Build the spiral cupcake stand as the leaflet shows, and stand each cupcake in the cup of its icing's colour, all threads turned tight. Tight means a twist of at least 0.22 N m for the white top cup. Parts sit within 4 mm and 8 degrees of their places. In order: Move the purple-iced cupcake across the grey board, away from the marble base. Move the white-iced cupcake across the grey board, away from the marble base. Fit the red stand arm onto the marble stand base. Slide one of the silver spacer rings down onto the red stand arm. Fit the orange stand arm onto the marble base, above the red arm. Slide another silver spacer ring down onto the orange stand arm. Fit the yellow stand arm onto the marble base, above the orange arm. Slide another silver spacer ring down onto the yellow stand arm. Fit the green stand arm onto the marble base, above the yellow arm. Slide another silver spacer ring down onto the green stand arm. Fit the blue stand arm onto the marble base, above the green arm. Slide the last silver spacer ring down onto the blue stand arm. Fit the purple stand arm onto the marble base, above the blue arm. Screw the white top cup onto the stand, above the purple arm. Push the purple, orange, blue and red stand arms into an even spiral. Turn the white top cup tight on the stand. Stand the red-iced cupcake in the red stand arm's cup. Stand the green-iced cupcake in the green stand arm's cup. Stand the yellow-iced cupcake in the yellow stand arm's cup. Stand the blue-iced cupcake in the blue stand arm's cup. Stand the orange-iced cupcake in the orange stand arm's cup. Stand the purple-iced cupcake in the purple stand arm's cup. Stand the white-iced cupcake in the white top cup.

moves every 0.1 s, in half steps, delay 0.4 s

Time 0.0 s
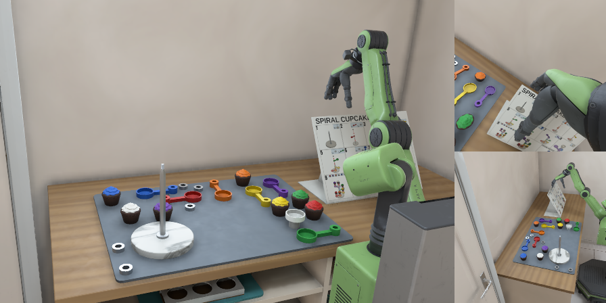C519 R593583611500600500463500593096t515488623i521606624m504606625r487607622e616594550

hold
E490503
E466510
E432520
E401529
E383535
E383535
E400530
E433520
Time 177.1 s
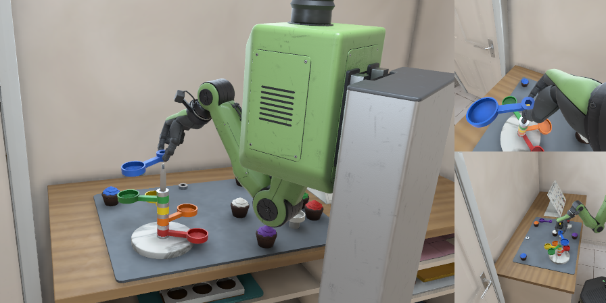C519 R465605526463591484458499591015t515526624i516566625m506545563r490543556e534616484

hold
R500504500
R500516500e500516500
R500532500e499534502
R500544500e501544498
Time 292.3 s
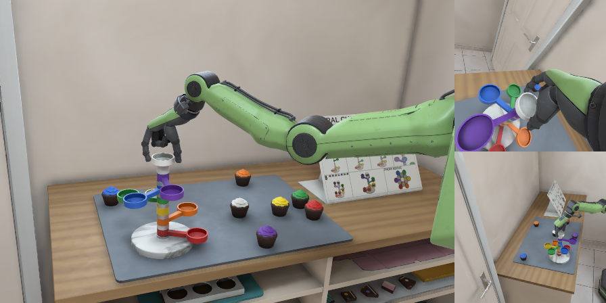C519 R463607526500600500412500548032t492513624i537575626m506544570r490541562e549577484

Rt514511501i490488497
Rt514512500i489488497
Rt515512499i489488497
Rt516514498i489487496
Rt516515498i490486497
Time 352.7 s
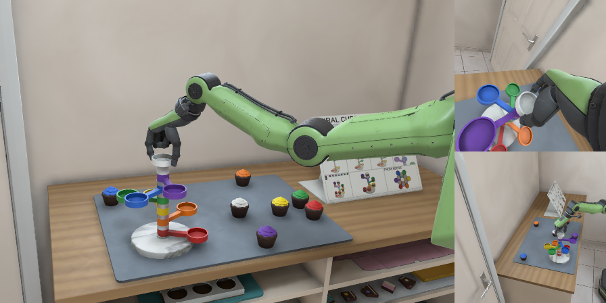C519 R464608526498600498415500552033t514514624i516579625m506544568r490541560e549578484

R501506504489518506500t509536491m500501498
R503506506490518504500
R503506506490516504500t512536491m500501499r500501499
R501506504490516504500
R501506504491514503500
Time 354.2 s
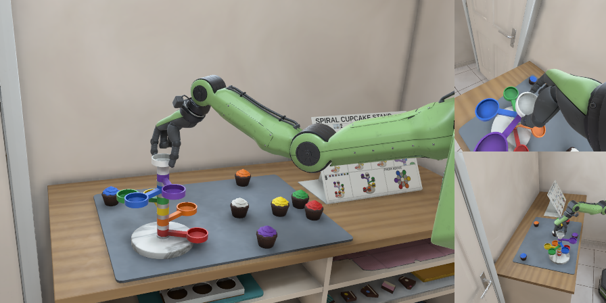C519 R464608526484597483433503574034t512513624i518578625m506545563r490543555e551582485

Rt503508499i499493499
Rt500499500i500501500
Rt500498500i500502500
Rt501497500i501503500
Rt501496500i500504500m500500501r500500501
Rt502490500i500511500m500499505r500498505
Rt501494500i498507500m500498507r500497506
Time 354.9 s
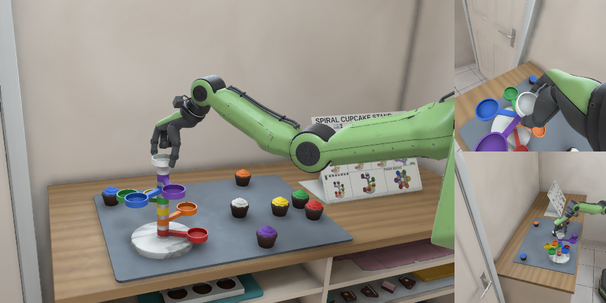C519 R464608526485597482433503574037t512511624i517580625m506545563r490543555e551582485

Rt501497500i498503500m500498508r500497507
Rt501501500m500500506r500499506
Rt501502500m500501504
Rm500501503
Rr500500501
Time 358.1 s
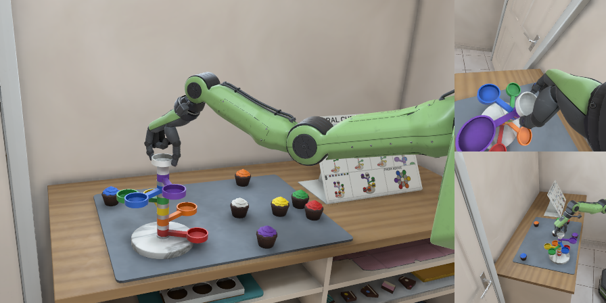C519 R464608526500600500412500548034t515513624i516579626m506544572r490540564e549578484

R499506501490516504500
R500506503491516506500t505536491m500500497r500501497
R503506503491516506500
R501506501490514504500t508536491i501466490m500500497r500501498
R500506503491512503500
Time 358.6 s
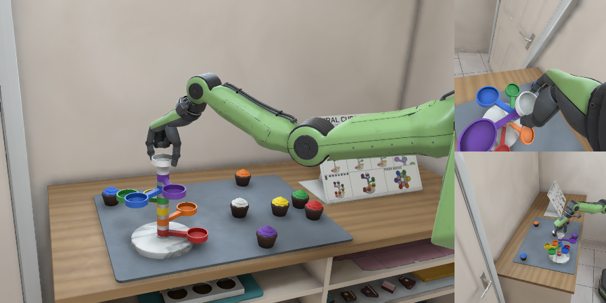C519 R464608526497600495417500556034t513513624i517579626m506544567r490541559e549579484

R501506504494510503500
R501506504496508501500t512536491m500501499r500501499
R501506504496506501500
hold
Rt513536490
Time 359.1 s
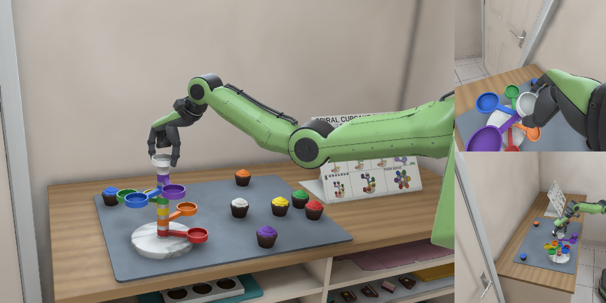C519 R464608526491599488425501566033t510514624i516579625m506544564r490542556e550580484

hold
hold
Rt513536491
hold
hold
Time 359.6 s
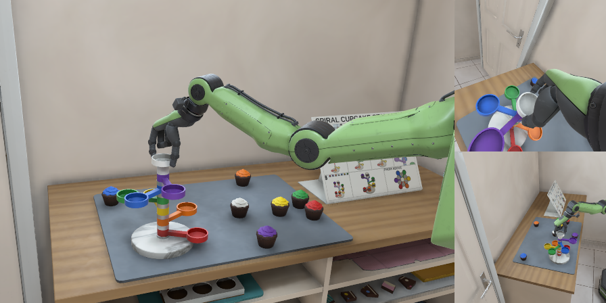C519 R464608526490599487426501567034t511513624i516579625m506545563r490543556e550580484

Rt506519497i500483497
Rt499500500i501500500
Rt499499500i500502500
Rt500498500i501503500
Rt501497500i500503500
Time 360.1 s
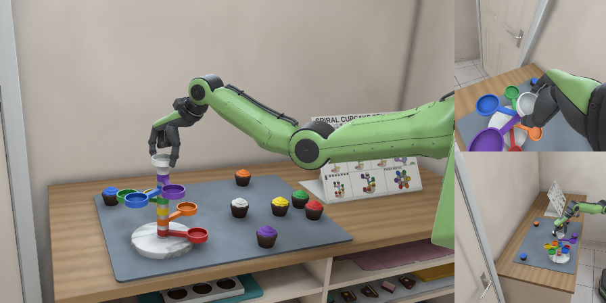C519 R464608526490599487426501567034t513513624i516579625m506545563r490543556e550580484

R503502503t501492500i500507500m500499503r500499502
Rt502491500i499507500m500500506r500498506
Rt502495500i499505500m500500506r500497507
Rt502500500m500500506r500498506
Rm500499505r500499505
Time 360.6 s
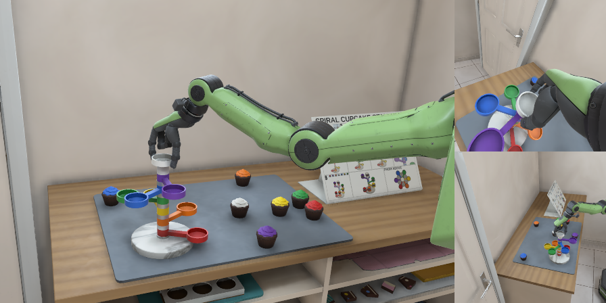C519 R464609526490599486427502568041t512508624i516584625m506545563r490543556e550581485

Rm500499504
Rm500500503
hold
Rm500500501
hold
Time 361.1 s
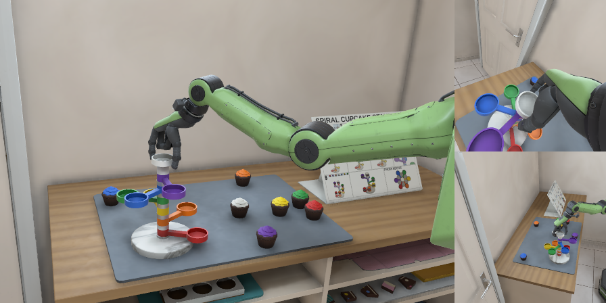C519 R464608526490599486427502568047t514504624i515589625m506544574r490540565e550581485

Rt501498500i500503500
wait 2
Rt500499500
R500496500
R500488500
R500476500
R500466500
R500462500
R500464500
R500472500
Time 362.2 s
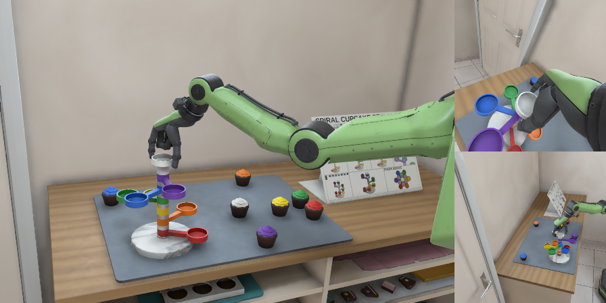C519 R464607526490599486427502568050t515502624i515591625m506544574r490540566e550579485

R501482501
R500490500
R500496500
hold
hold
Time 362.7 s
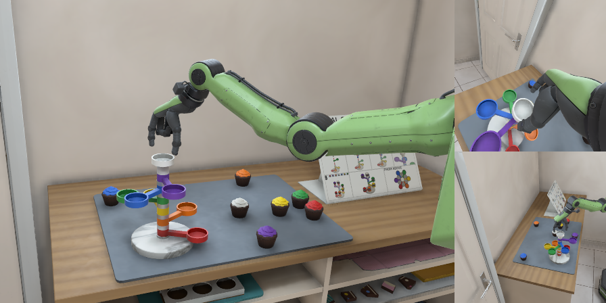C519 R464598526490599486427502568050t515502624i515591625m506544574r490540566e549575486

hold
Rt500498500i501503500m500500504
Rt500494500i503507500m499505522
Rt500489500i506511500m498529544
Rt500488499i506511499m499554545
Ri506507499m499552528
Rt500496499i503503499m502538508
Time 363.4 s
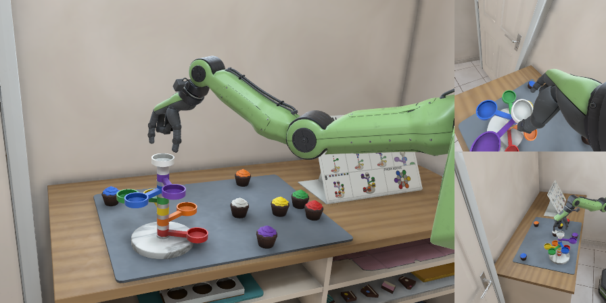C519 R464597527490599487427502568054t515500624i516595626m506543581r490540566e549575486

Rm502517500
hold
R504500501500502500500t500503501i500496500m501496499
R521508516497510500500t500511501i500489500m500489500
R541518533496518501500m500488500
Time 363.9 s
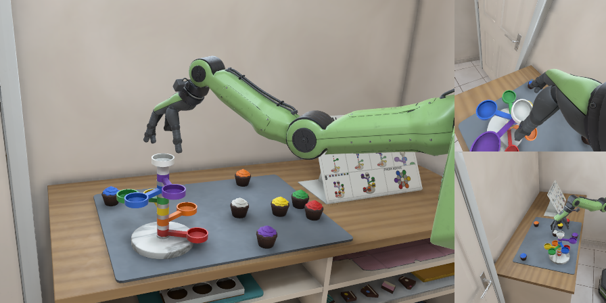C519 R464597527490599487427502568096t515488623i523604625m505604626r490540566e549575486

R563528547494528500500t500506500m500495500
R580536556493534499500t500504500m500496500
R587538558493536499500t500504501i500499500m500497500
R587540555494534497500t500513501i500495501m500493500r500501498
R590542552496534496500t500503500i500498500m500499500r500500501
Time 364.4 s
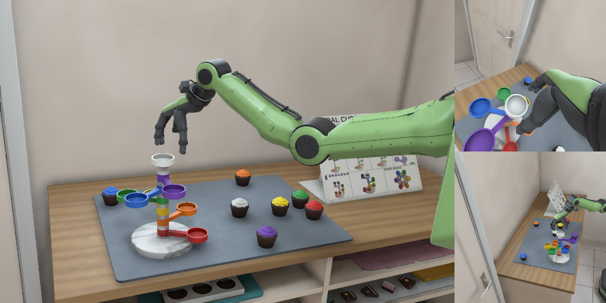C519 R472601533488598485436504577080t515498624i523592625m506594625r490540566e553582489

R590542549496534496500t500508500i500496500m500497500r500500499
R593542546497534494500t500495499i500503499m500502500r500500501
R594542545497534494500m500502500r500500501
R594542542499534493500
R594542539499534493500
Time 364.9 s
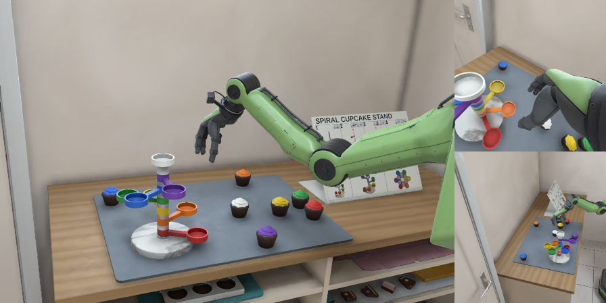C519 R496612547484598484465509593068t515506625i523589626m506590625r490540565e568596496

R594544536500534492500
R596544535501532493500
R596544532503532492500
R597544531502534490500
R596544529502534490500
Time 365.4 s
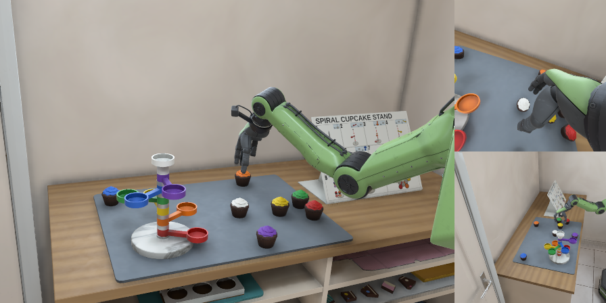C519 R521624558486598488497512599075t515502624i523591625m506592625r490540566e585604502

R596544527503534492500
R597546522504534490500
R599546521503534489500
R596546518503532489500
R592546514504530490500
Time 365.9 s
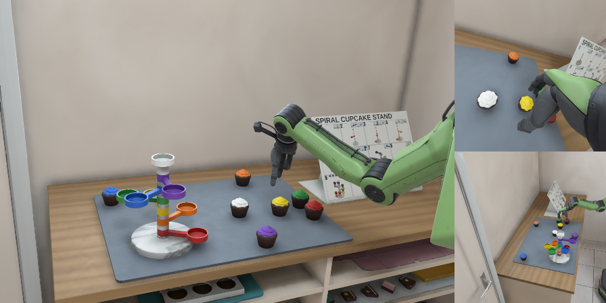C519 R547636567490599494529509595075t515502624i523592625m506592625r490540566e603609505

R576538509506524492500
R557526506504518493500
R530514502501510496500
R510504499
hold
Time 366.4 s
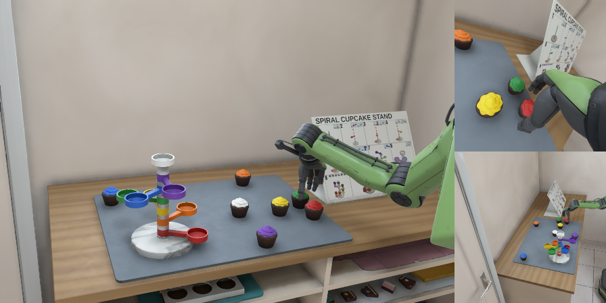C519 R572648571498600500555501584075t515502624i523592625m506592625r490540566e618610506

hold
hold
hold
hold
hold
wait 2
